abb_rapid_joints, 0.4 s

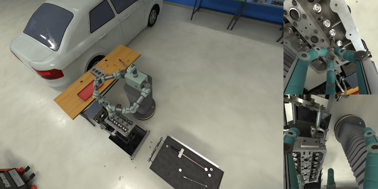R joints 96 42 -85 91 147 -125 -70, 507 -231 1031, -12 8 -99, -96 25 14, 142, tips 0 -82 146, 71 41 147, -71 41 147. L joints 80 3 -61 71 112 -137 -74, 604 -1 995, 18 1 -98, 98 -4 18, 16, tips 0 18 146, 13 -8 146, -13 -8 145. Torso joints 362. Base. Camera 748 730 2515, -36 -34 -87, -57 82 -9
T_ROB_R: MoveAbsJ [96.2,41.9,-84.6,90.9,146.8,-124.6,-70.4], vmax, fine, tool0;
T_ROB_R: g_MoveTo 142.1;
T_ROB_R: Set_thumb [0.0,-81.8,146.3];
T_ROB_R: Set_index [71.1,40.9,147.1];
T_ROB_R: Set_middle [-71.2,41.2,147.0];
T_ROB_L: MoveAbsJ [79.8,3.5,-61.3,70.7,111.6,-136.6,-73.6], vmax, fine, tool0;
T_ROB_L: g_MoveTo 16.5;
T_ROB_L: Set_thumb [0.0,17.8,145.8];
T_ROB_L: Set_index [13.0,-8.4,145.6];
T_ROB_L: Set_middle [-13.2,-8.0,145.3];
Set_torso [361.6];
Set_base [0.0,0.0,0.0];

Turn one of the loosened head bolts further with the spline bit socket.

T_ROB_R: MoveAbsJ [96.2,42.0,-84.6,90.9,146.9,-124.7,-70.4], vmax, fine, tool0;
T_ROB_R: Set_index [70.3,40.5,147.1];
T_ROB_L: MoveAbsJ [81.4,3.6,-63.9,69.0,111.6,-133.0,-57.7], vmax, fine, tool0;
T_ROB_L: g_MoveTo 1.2;
T_ROB_L: Set_thumb [0.0,-0.5,136.6];
T_ROB_L: Set_index [-7.0,5.5,131.5];
T_ROB_L: Set_middle [6.8,5.1,132.3];
Set_base [0.0,0.1,0.0];
